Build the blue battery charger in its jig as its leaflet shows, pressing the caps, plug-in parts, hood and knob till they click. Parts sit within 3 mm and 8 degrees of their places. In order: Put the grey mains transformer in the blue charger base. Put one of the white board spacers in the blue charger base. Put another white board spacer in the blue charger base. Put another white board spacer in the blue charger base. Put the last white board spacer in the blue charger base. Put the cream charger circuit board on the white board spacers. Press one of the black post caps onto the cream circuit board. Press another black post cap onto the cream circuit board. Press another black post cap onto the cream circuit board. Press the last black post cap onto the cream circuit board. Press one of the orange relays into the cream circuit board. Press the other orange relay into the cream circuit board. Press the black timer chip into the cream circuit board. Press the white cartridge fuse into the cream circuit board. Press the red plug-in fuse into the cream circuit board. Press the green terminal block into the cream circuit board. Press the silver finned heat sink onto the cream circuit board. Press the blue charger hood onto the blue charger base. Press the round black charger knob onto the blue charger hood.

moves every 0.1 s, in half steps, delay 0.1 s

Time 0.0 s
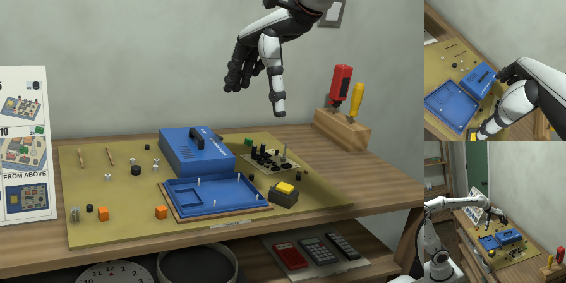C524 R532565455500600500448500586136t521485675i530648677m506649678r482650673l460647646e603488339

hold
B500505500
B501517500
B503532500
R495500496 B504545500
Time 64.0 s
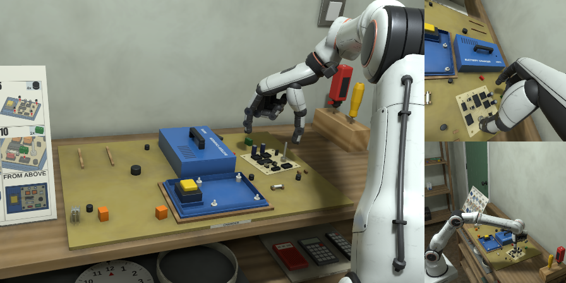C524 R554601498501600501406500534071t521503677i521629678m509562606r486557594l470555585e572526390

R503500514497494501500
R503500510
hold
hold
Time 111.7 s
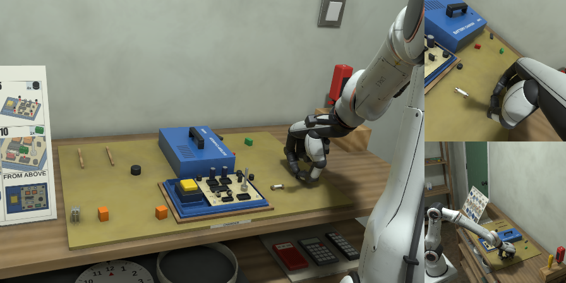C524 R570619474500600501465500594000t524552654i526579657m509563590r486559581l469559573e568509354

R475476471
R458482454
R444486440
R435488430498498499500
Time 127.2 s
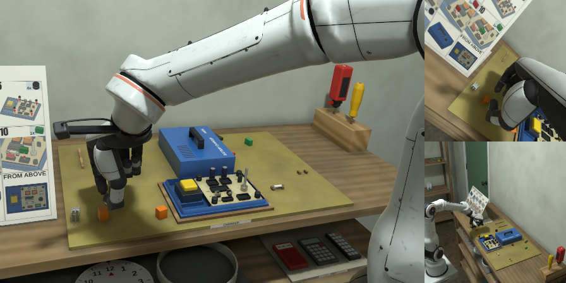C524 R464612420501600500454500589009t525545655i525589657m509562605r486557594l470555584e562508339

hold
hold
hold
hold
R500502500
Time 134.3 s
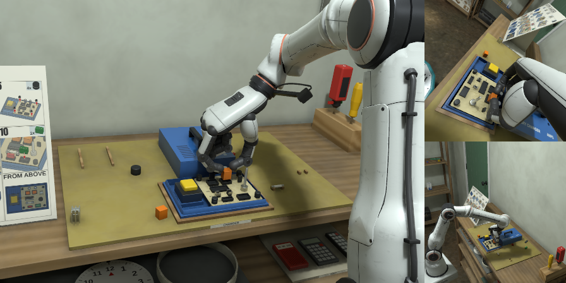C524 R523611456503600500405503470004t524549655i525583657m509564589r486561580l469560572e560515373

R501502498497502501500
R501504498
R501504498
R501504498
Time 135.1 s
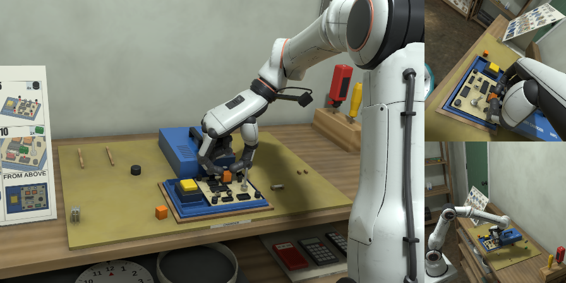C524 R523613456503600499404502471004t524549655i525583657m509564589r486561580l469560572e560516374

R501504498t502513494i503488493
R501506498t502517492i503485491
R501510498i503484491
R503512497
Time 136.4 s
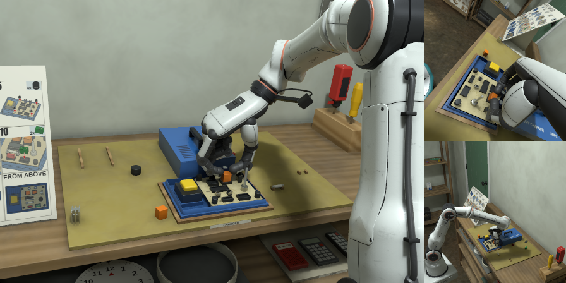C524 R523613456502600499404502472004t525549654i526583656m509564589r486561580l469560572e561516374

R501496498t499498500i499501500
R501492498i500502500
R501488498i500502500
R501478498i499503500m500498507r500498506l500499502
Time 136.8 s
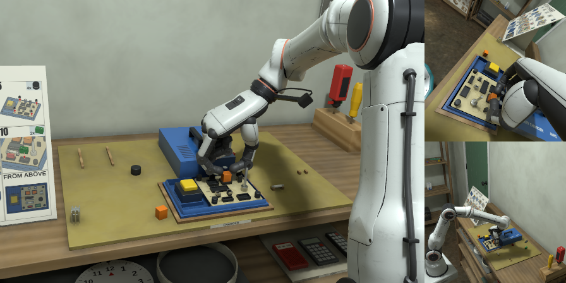C524 R523612456502600499404502472006t524547654i526585656m509564589r486561580l469560572e561515373

R496470494m500499508r500498505l501497507
R477474476i500501500m500500508r500496506l500498505
R457486456m500500508r500499508l501498507
R445494442502504501500t501500500m500499507r500499506l501499506
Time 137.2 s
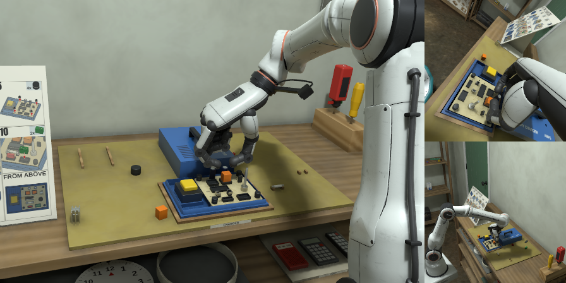C524 R518607451502600499404502472007t524547654i525587656m509563599r486557588l469557579e560513368

R443498437506512502500m500499505r500501505l501498504
R451498445509528504500m500500503r500500503l500500502
R463498456514542503500
R471498463516548504500l501500501
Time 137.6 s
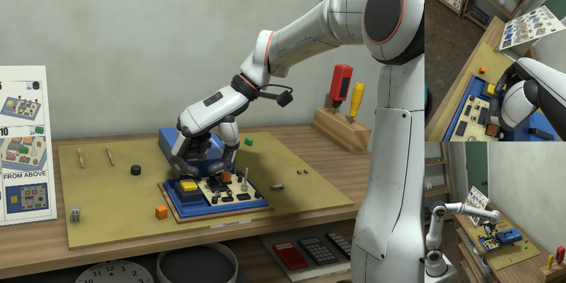C524 R507607440502600505400503491007t525546654i525587656m509562605r486557594l469556584e561509351

R473500464516548504500l501500501
R472500466517548500500
R474500468516548498500
R478500474515540499500
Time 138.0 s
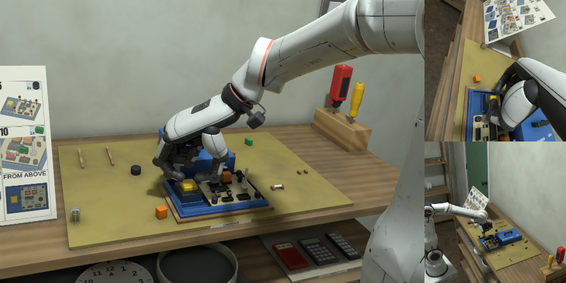C524 R501608434506599513403503523007t525546654i525587656m509562605r486557594l470556585e567508331

R482500480513532499500
R483498483511528498500
R483500483510526497500
R485500484508524497500
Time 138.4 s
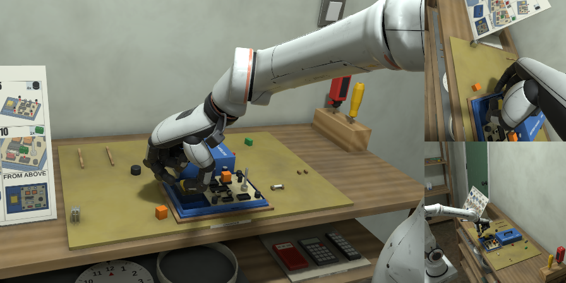C524 R498608430512597519412502547007t525546654i525587656m509562605r486557594l470556585e573509324

R484502485507522498500
R484502485507522498500
R485504484506522496500
R484506485506522496500
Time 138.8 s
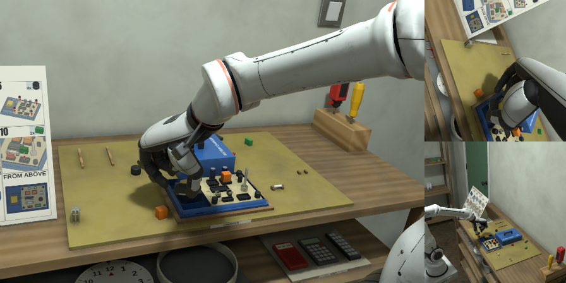C524 R494608427517596521421501561007t525546654i525587656m509562605r486557594l470556585e576509324

R482508485507524494500
R485510488507524494500
R490514494506522496500
R494516498503516497500
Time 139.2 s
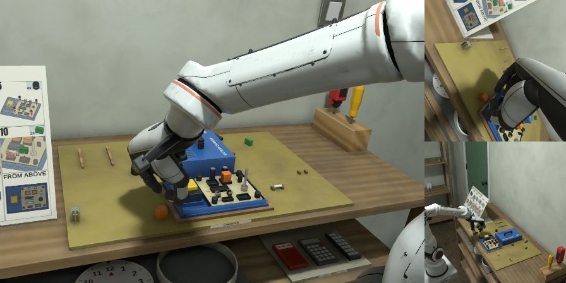C524 R491610424525594522433500575007t525546654i525587656m509562605r486557594l470556585e575509329

hold
hold
hold
hold
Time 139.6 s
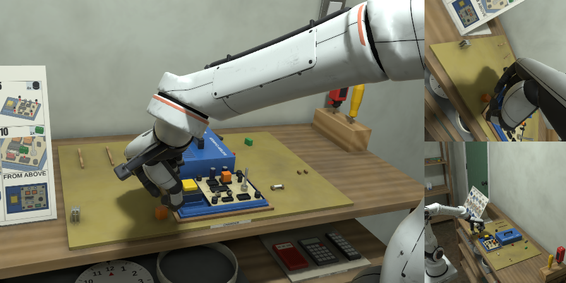C524 R491612424527594521437500578007t525546654i525587656m509562605r486557594l470556585e573508330

R501502498500502500500
R499506497500504500500
R497508497500506500500
R497510497502506501500
R499510497502506501500
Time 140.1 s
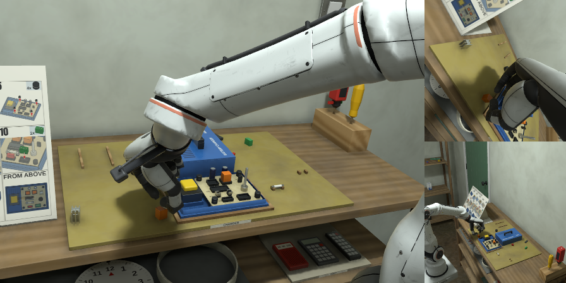C524 R490613424527594521440500580007t525546654i525587656m509562605r486557594l470556585e572508331

R501510498500504500500
R500510500500504500500
R500510500
R502512501500502500500
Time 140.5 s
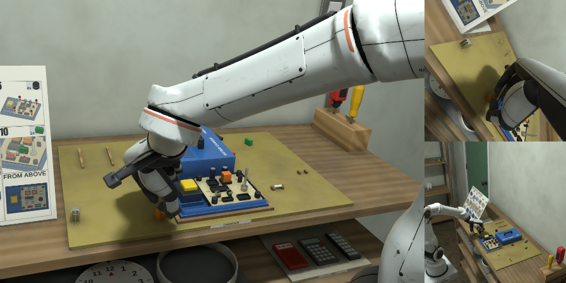C524 R490616423528594520443499582007t525546654i525587656m509562605r486557594l470556585e571508332

R502512501
R500508500
hold
hold
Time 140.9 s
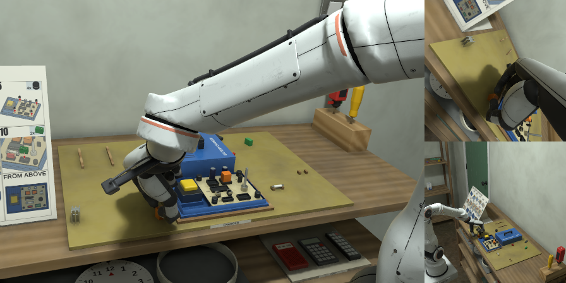C524 R490618423528594520443499582007t525546654i525587656m509562605r486557594l470556585e569508333

hold
Rt499505500i500495500
hold
Rt500504500i501495500
Rt500499500i500499499
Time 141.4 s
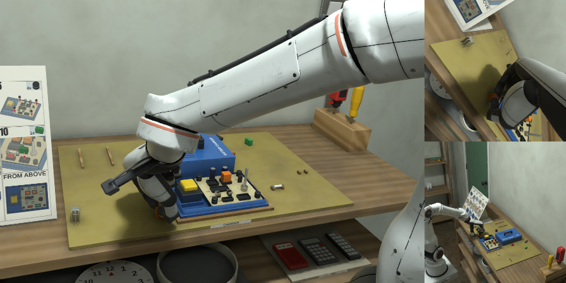C524 R490618423528594520443499582001t524550654i525583657m509562605r486557594l470556585e570508333

Rt501503498i501496497m500500498r500500497l500500498
Rt501507497i501492496m500500495r500500496l501500496
Rt502509496i502491496r500500496
Rt501510496m500500495r500500496l501501496
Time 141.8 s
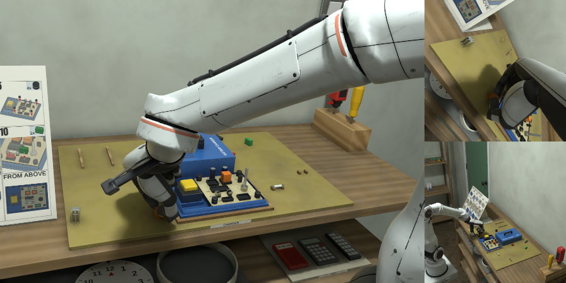C524 R490618423528594520443499582001t524550654i526582656m509562601r486557591l470556582e570508333

Ri501491496m500500496r500500496l501501496
Ri501491496m500500496r500500496
Rm500500496r500501496l500501497
R503498499m500500496r500501496l500501497
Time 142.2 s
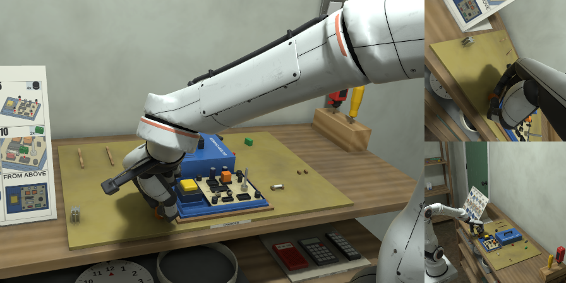C524 R490618423528594520443499582000t524550654i526582656m509562596r486557586l470557577e570508333

R503492499t502510496m500500496r499501496l500501497
R503482499m500501496r499501497l500501497
R500468500500502500500
R506454507498506499500t501510495m500501498r500502498l500501498
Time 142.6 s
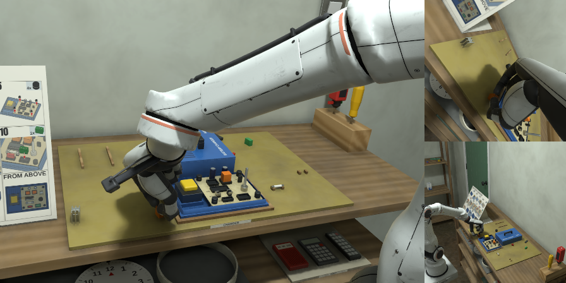C524 R490615423528594520443499582000t525551655i526582656m509563590r486558581l469558573e571508332

R516440519496510499500
R532442540496514499500
R553464563497518497500r499502499
R568484580497520497500
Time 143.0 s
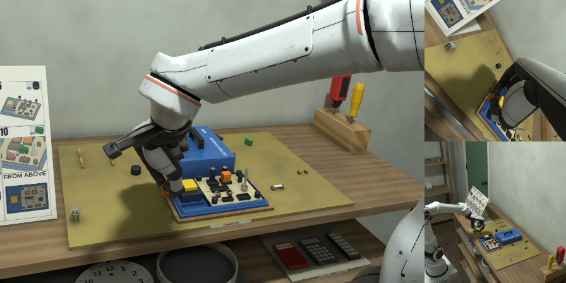C524 R497603431531594515452502588001t525550655i526582656m509564589r486560580l469559572e572508331

R572494585497522497500
R569504582497520497500
R562514573499516497500
R551524558501514498500
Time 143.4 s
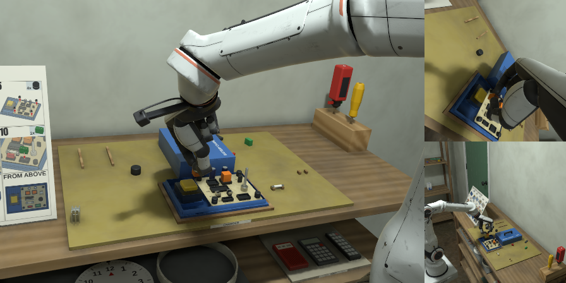C524 R512604448533594506465506594001t525550655i526582656m509564589r485561579l469559572e565508336

R529530530503510497500
R515530512503504497500
hold
R502504501
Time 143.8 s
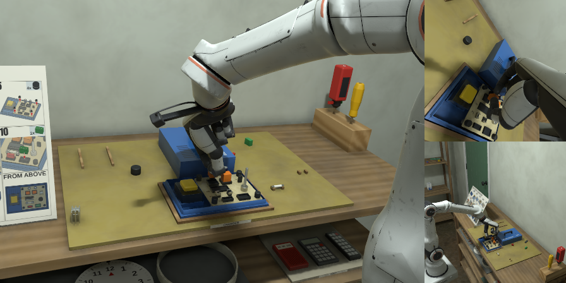C524 R516610453534594505470506595001t525550655i526582656m509564589r485561579l469559572e562508340

hold
hold
R501500498
R501502498502498501500
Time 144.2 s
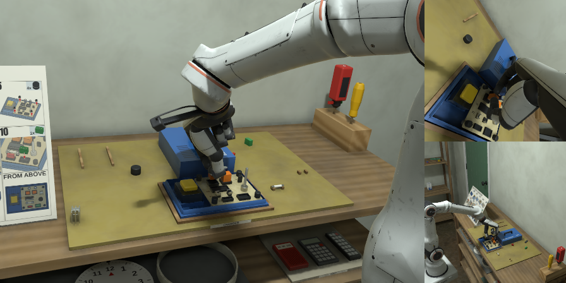C524 R516610453534594506469506595001t525550655i526582656m509564589r485561579l469559572e562508339

R501502498502496501500
R503502499503496499500
R503504499
R501504496502498501500
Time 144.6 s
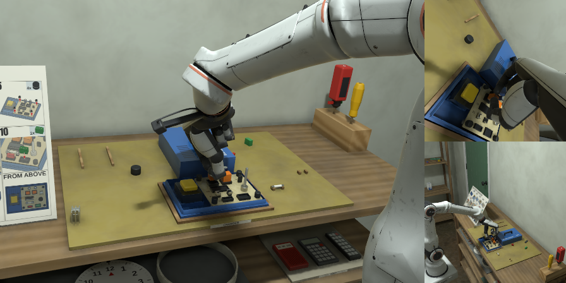C524 R516610453535593508467504594001t525550655i526582656m509564589r485561579l469559572e563508339

R501504498
R500504500
R500504500
R501504498
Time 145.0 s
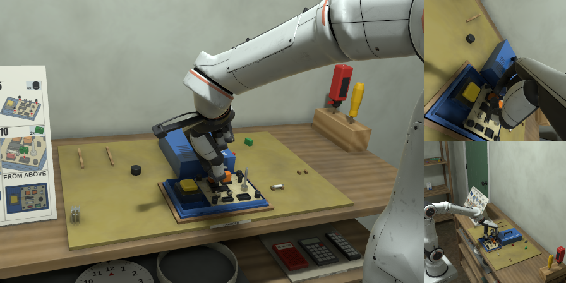C524 R516612452534594509467504594001t525550655i526582656m509564589r485561579l469559572e563508339

R503504499
R503504499
hold
hold
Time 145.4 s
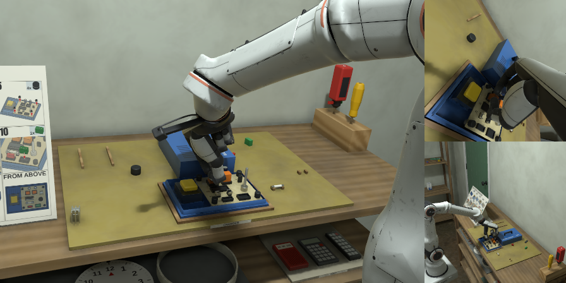C524 R516612452534594509467503594001t524550655i526582656m509564589r485561579l469559572e563508339

R500504500t502515492i503487494
R500508500t502516491i503486493
R503510499t502517492i502485493
R503514497
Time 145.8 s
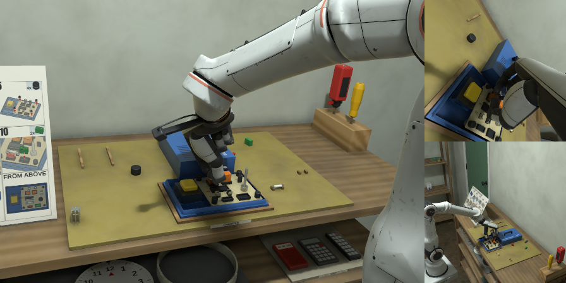C524 R516613452534594509467503594001t524551654i527582656m509564589r485561579l469559572e563508339

R503516497
R503518497
R503522497
R503524497t503516493i503483492
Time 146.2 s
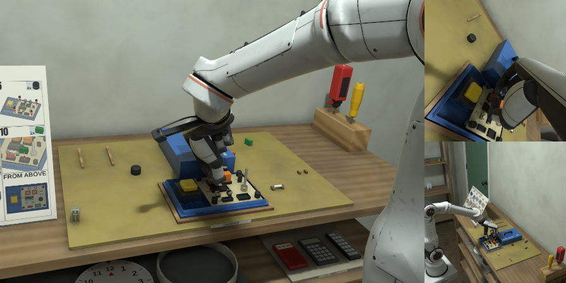C524 R515613452534594510466503594001t523551654i525582657m509564589r485561579l469559572e563508339

hold
hold
R503512499498500499500t502508497i502491496
R503502499500500500500t500501500i500499500
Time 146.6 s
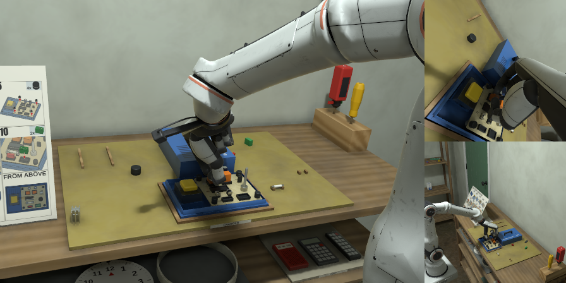C524 R515613452534594509467503594001t523551654i526582657m509564589r485561579l469559572e563508339

R503498499t500499500i500501500
R500498500t500498500i500502500
R500496500
R500490500
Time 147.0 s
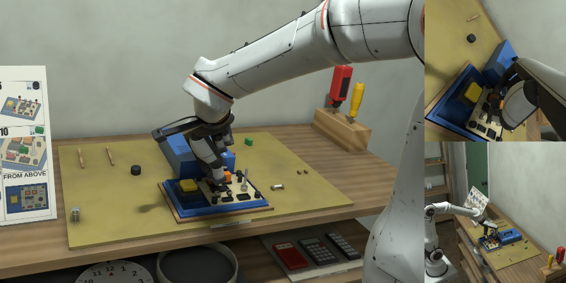C524 R515613452534594510467502594004t523549654i526584657m509564589r485561579l469559572e563508339

R500476500m500500501r500500501l500500501
R501462503499498502500t501500500i500501500m500499507r500499502l500499502
R504452517499494504500m500499508r500497509l501497507
R507448539498492506500t501500501m499500509r500498506l502496507
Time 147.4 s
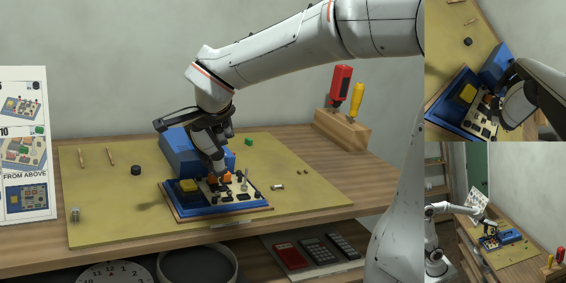C524 R516604455532594510464502593004t523548654i526585657m509562596r486558585l469557577e564508337

R508464567497490507500m499500508l501498507
R510482592496488511500m500499507r500498505l501500505
R512494603498488512500l500501504
R514496604498486512500m500500502r500499504l501500503
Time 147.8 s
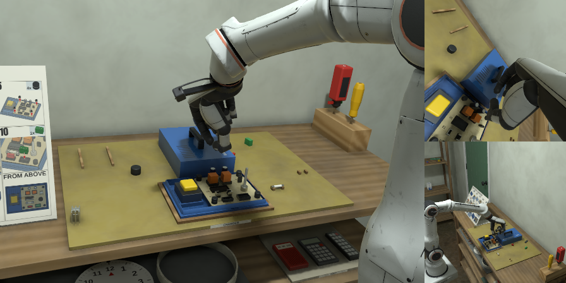C524 R517601472525596509456503590004t524548655i526585657m509561604r486556591l470556583e560508347

R513498606497486514500r500500503
R513498606497486514500m500500501r500501502
R514500604497486514500m500500501
R512498603497486514500
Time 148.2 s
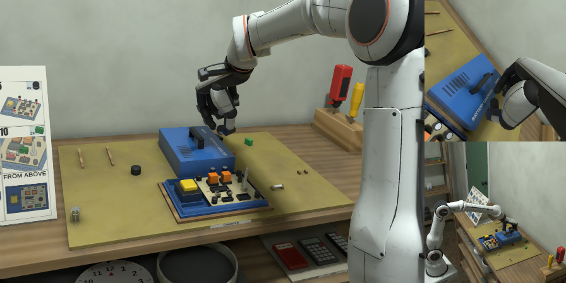C524 R519600495516599506446503584004t524548655i526585657m509561605r486557593l470555585e556513367

R512500603497486514500
R512502603497486514500
R511512601498486512500
R509522593498488512500
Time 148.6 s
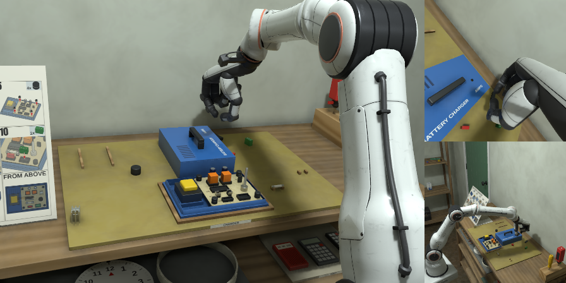C524 R521601517507600503437502578004t524548655i526585657m509562605r486557594l470555585e556526390

R509542572496490509500
R507558548497492507500
R502558522499494508500
R500544504500496506500
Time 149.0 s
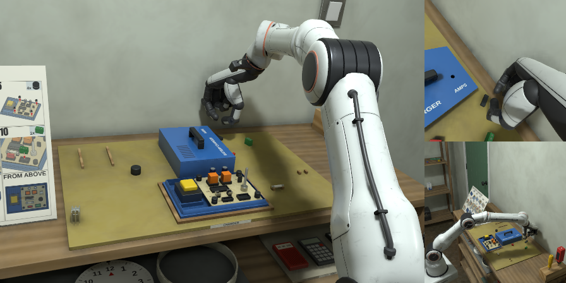C524 R522613529501600500431501573004t524548655i526585657m509562605r486557594l470555585e557539405

R501524498
hold
hold
hold
